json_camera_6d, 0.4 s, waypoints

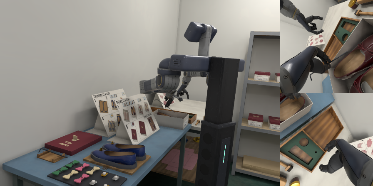R 404 53 2149, 39 90 21, -87 28 41, 58, tips 15 10 124, 24 84 126, 7 83 125, -10 41 66, -22 39 59. L 225 106 1977, -39 77 51, -50 29 -82, 0, tips 16 -39 125, 24 -54 126, 7 -54 125, -10 -42 58, -22 -41 52. Base. Camera 553, 6 -98 -16
{"right": {"position": [0.404, 0.053, 2.149], "rotation": [-0.309, 0.343, -0.887, -0.868, 0.278, 0.410], "gripper": 0.058, "thumb": [0.015, 0.010, 0.124], "index": [0.024, 0.084, 0.126], "middle": [0.007, 0.083, 0.125], "ring": [-0.010, 0.041, 0.066], "little": [-0.022, 0.039, 0.059]}, "left": {"position": [0.225, 0.106, 1.977], "rotation": [0.773, 0.573, -0.273, -0.501, 0.287, -0.817], "gripper": 0.000, "thumb": [0.016, -0.039, 0.125], "index": [0.024, -0.054, 0.126], "middle": [0.007, -0.054, 0.125], "ring": [-0.010, -0.042, 0.058], "little": [-0.022, -0.041, 0.052]}, "base": [0.000, 0.000, 0.000]}

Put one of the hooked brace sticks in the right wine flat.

{"right": {"position": [0.404, 0.053, 2.149], "rotation": [-0.309, 0.343, -0.887, -0.868, 0.279, 0.411], "gripper": 0.058, "thumb": [0.015, 0.010, 0.124], "index": [0.024, 0.084, 0.126], "middle": [0.007, 0.083, 0.125], "ring": [-0.010, 0.041, 0.066], "little": [-0.021, 0.039, 0.059]}, "left": {"position": [0.231, 0.166, 1.981], "rotation": [0.752, 0.593, -0.288, -0.526, 0.277, -0.804], "gripper": 0.000, "thumb": [0.017, -0.046, 0.122], "index": [0.023, -0.050, 0.124], "middle": [0.006, -0.051, 0.124], "ring": [-0.011, -0.042, 0.057], "little": [-0.021, -0.041, 0.052]}, "base": [0.000, 0.000, 0.000]}
